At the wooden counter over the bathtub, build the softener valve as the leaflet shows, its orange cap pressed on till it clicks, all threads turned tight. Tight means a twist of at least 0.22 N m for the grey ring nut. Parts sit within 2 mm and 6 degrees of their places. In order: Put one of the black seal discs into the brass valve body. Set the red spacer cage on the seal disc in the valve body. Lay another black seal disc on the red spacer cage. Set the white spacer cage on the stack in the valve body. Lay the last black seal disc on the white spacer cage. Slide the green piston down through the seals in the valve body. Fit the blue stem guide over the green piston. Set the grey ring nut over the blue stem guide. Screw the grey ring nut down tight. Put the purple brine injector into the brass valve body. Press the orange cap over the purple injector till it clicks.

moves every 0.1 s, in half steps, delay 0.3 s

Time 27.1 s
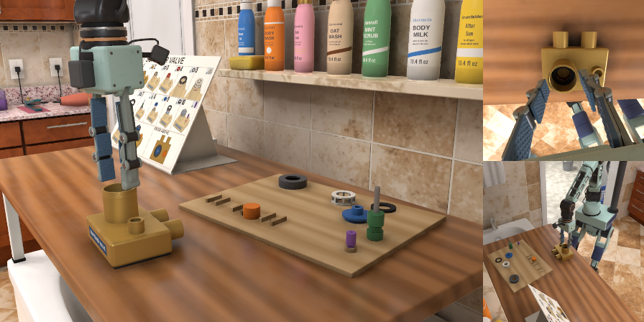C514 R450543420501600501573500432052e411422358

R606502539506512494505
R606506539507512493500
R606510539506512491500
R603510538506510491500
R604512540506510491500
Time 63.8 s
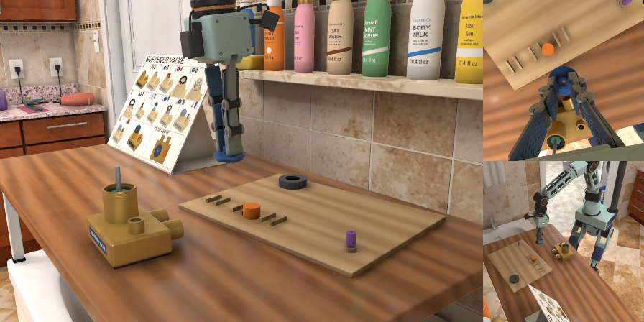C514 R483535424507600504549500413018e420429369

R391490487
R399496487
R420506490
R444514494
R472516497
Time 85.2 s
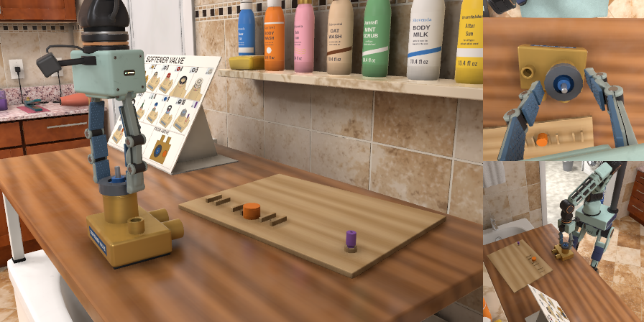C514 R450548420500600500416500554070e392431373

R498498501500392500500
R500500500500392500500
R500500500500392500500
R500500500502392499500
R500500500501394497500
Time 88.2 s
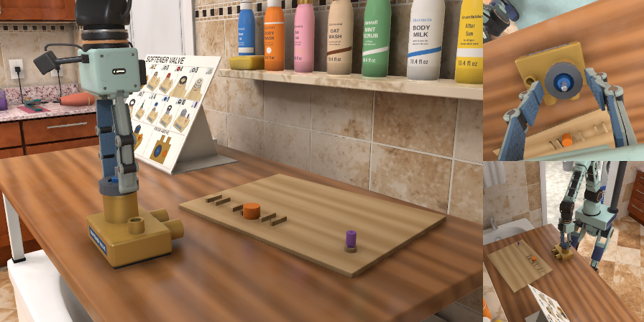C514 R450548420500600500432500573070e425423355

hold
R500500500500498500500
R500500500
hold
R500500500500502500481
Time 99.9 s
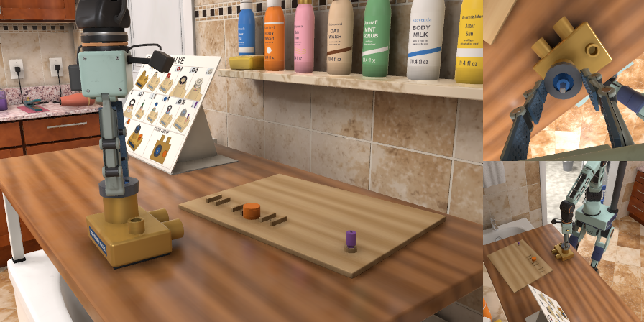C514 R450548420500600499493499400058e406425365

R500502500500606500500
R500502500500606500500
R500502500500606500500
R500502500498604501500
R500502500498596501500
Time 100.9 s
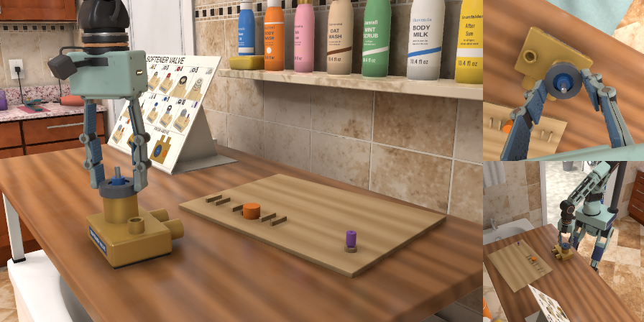C514 R450548420500600500407500536058e392431373

R500502500500520500500
hold
hold
R500502500498504501512
hold
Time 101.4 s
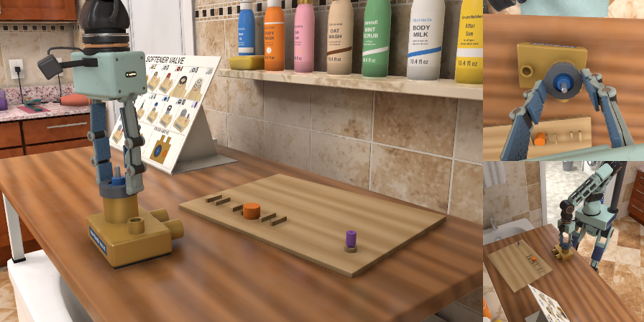C514 R450549420500600501422500562058e389433375

hold
hold
hold
hold
R500478500500496500500
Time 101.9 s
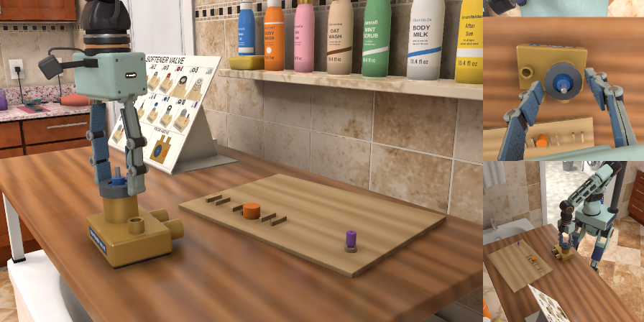C514 R450549420500600500423500564070e389433376

R505456497500490500500
R527442494502484499500
R556440490500480500494
R582456483500480500500
R597476481500478500489
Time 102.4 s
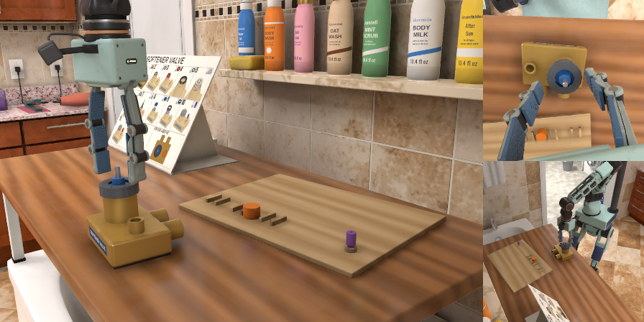C514 R452541420500600500419500558070e390430371

R601494480499478498500
R604504481499478498493
R601512480500480500500
R601518480502480499493
R599522479501478497500
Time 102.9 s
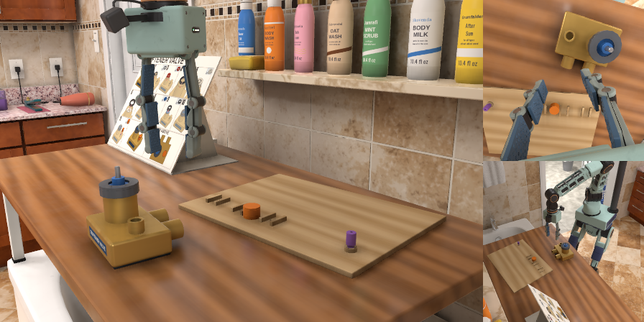C514 R477535415500600500409500541053e406432376

R599524479501478497493
R598526482501480497500
R598530482501480497493
R597534481501478497500
R595536482502478499494
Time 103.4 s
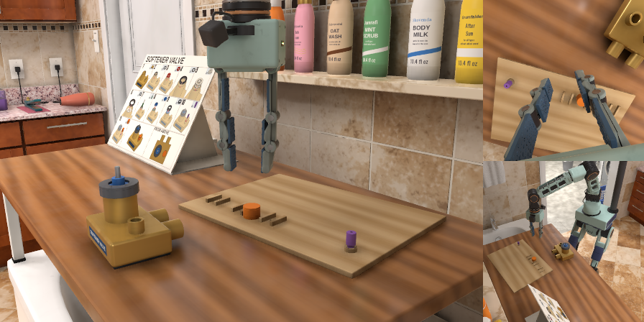C514 R504541409499600499403499522040e426440383

R592540484502480499500
R583544485501480497500
R563544488501482497500
R539538494502488496500
R518522498
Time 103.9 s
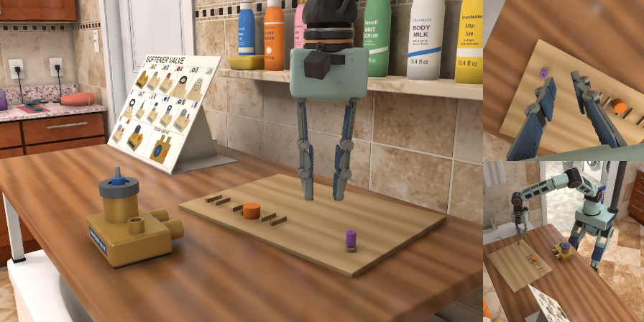C514 R529552404499600499400499502028e448454384

hold
R498500501500500500500
hold
R500500500
R500500500
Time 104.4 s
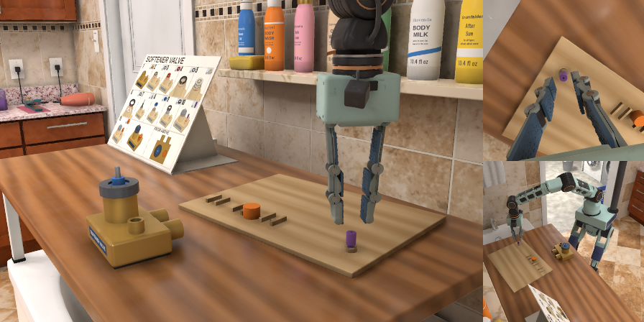C514 R534557403500600500400500497028e453457384

R501510502
R501522502
R503528501
R502526499
R500520500
R498512501
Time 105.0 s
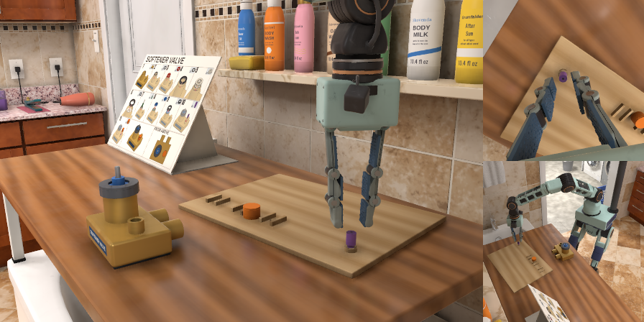C514 R534560403500600500400500497028e454459385

R500506500
hold
hold
hold
R500498500500498500480
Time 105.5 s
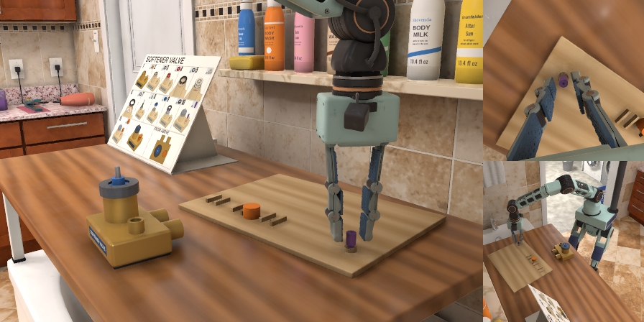C514 R535564403500600500400500497028e455461385

hold
hold
hold
hold
hold
hold
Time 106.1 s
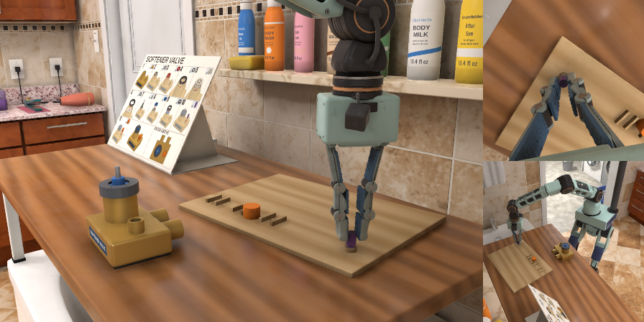C514 R535564403500600500400500496013e455460385

hold
R500482500
R494460502
R469444501e461464499
R443444501
R421450503
R410462503
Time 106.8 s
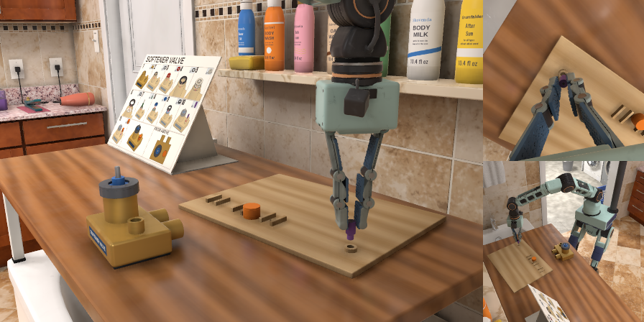C514 R532557403500600500400500496013e451456384

R402474503
R402482503
R400486503
R400490503
R400492503
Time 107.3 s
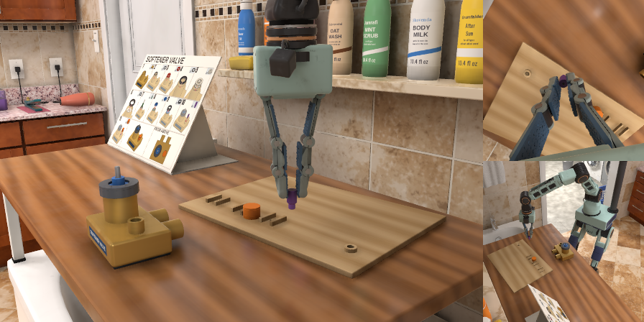C514 R508547404501600500400501496013e430440381

R401494504
R399498506
R400500503
R402504503
R410506503e455480467
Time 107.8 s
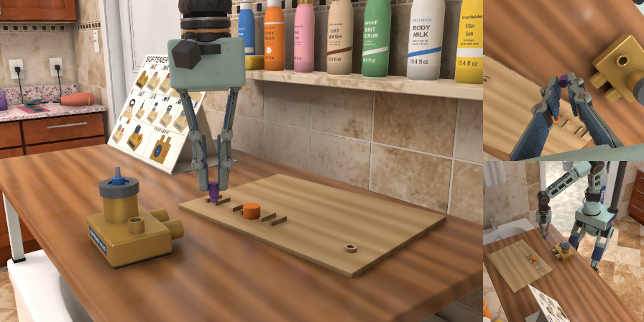C514 R481545405501600500400501496013e412430372

R426510503e466488477
R449512502e480494487
R475512502e492500498
R493510500
R500506500501502502500
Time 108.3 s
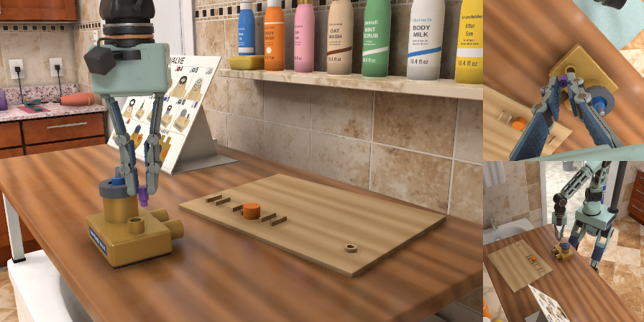C514 R460547406501600500400501496013e402425364

hold
hold
R500506500
R499514498500498500500
R499514498
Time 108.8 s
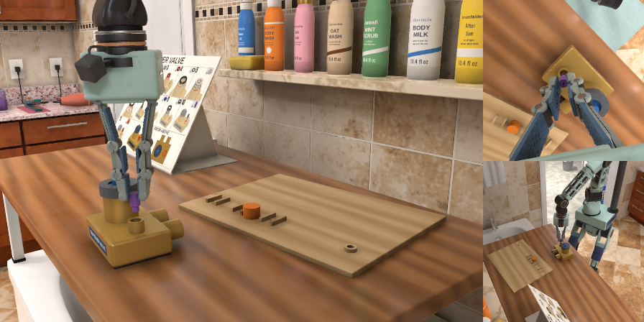C514 R459548406500600500400500497013e402425364

R500512500
R500512500
R500514500
R500514500
R500516500
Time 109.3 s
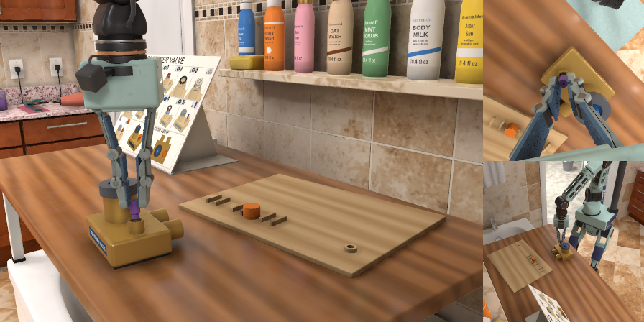C514 R459552406500600500400500496013e402426366

R500514500
R500510500
R500506500
hold
hold
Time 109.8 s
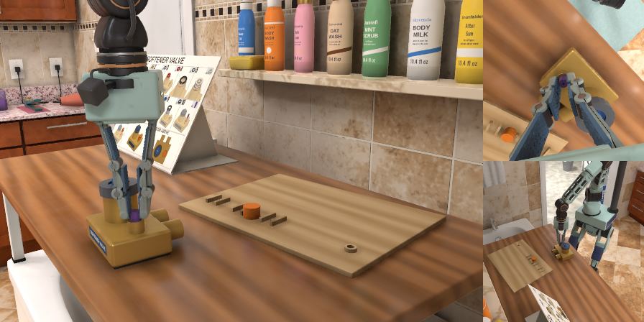C514 R459555406500600500400500496013e403427369

hold
R500500500500500500513
hold
hold
hold
hold
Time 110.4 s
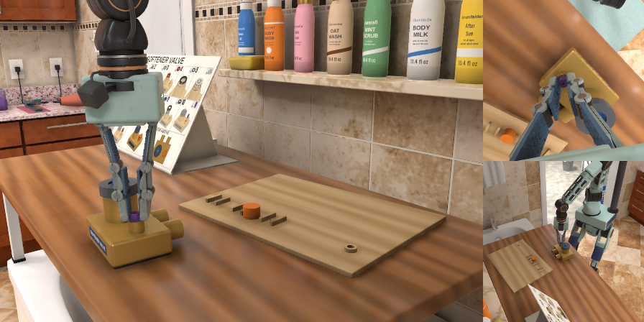C514 R459555406500600500400500496020e403428369

hold
R500482500500496500500
R505466504500490500500
R526460522500482500500
R552466540500478500500
R571482554500476500500
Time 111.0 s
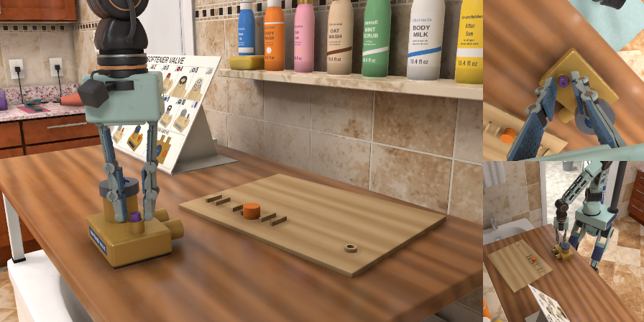C514 R459553406500600500400500494026e403426367

R576496558500474500519
R578506559499474498500
R577512560502476499500
R576518558502476499500
R576522558502476499500
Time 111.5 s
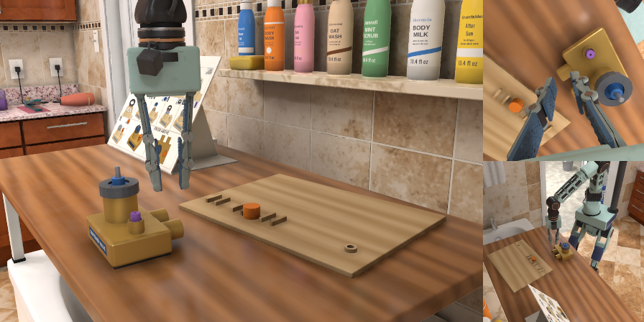C514 R474548418500600500404500472028e412434379

R572528556502476499500
R567532552502476499500
R548532538503480498500
R528528522503486498500
R512516511
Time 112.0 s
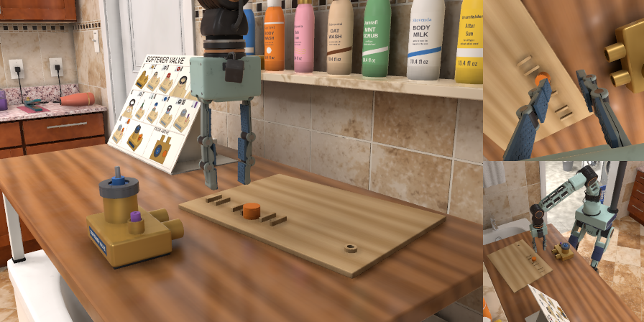C514 R495554433499600499413499451045e429450391

R505506504502498499500
hold
hold
hold
R500514500
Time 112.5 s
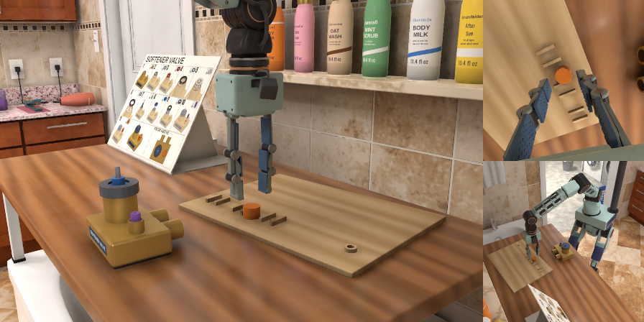C514 R500559438500600500417500444045e433454393

R500528500499500498500
R500536500
R500532500
R502522499
R500512500
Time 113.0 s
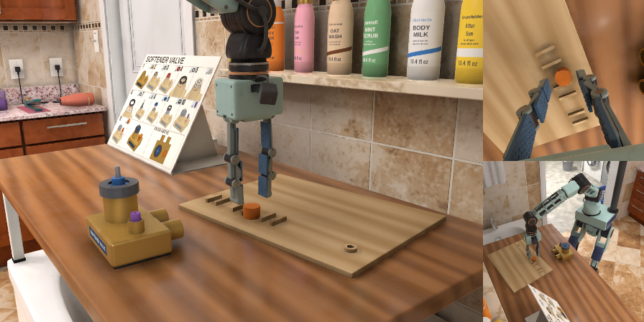C514 R500563438500600500417500444045e433456394

R500506500
R500502500
hold
hold
hold
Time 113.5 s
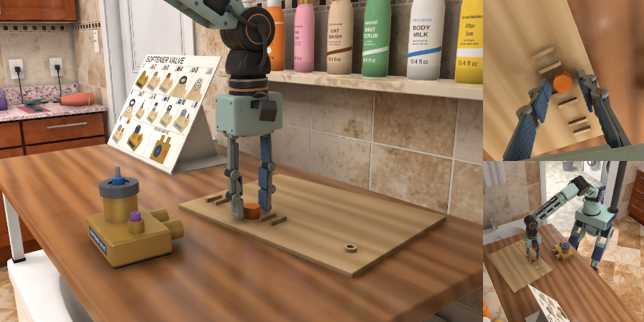C514 R500567438500600500417500444045e434457395

R500500500500500500474
hold
hold
hold
hold
hold
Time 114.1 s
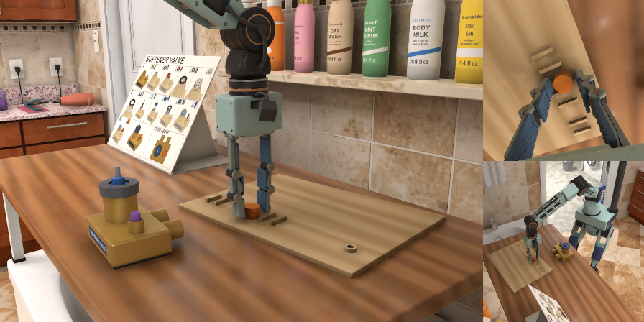C514 R500567438500600500417500444029e434457395

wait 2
R496480498500506500500
R490456492500512500500
R472436478500518500500
R452430462500522500500
R436430453500524500500e436434460
